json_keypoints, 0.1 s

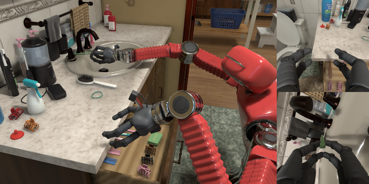R 1010 -234 883, 98 -14 -14, -18 -34 -92, 6, tips 17 -11 146, 18 11 147, -18 5 145, -18 -4 145. L 629 420 937, 85 0 -53, 0 -100 0, 62, tips 18 39 147, 18 -39 147, -18 -39 147, -18 39 147. Camera 413 917 1392, 23 -82 -52, -96 -27 -1
{"right": {"points": [892.3, -216.5, 900.3, 1012.2, -229.5, 895.2, 1007.4, -238.3, 871.2], "thumb": [17.4, -11.2, 145.9], "index": [18.4, 10.8, 146.6], "middle": [-18.4, 5.0, 145.0], "ring": [-18.4, -4.1, 145.0]}, "left": {"points": [527.2, 419.8, 1001.2, 628.6, 378.8, 937.0, 628.7, 460.7, 937.1], "thumb": [18.4, 39.0, 146.7], "index": [18.4, -39.0, 146.6], "middle": [-18.4, -39.0, 146.6], "ring": [-18.4, 38.9, 146.6]}}

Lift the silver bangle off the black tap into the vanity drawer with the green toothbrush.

{"right": {"points": [892.9, -215.5, 904.1, 1012.2, -230.1, 896.7, 1008.7, -235.7, 877.8], "thumb": [17.8, 19.0, 127.7], "index": [17.4, -34.2, 111.6], "middle": [-18.4, -32.9, 115.1], "ring": [-18.4, 34.7, 114.1]}, "left": {"points": [527.3, 420.1, 1001.2, 628.7, 378.8, 937.1, 628.8, 461.4, 937.2], "thumb": [18.4, 39.4, 147.0], "index": [18.4, -39.3, 146.7], "middle": [-18.4, -39.3, 146.7], "ring": [-18.4, 39.3, 146.7]}}
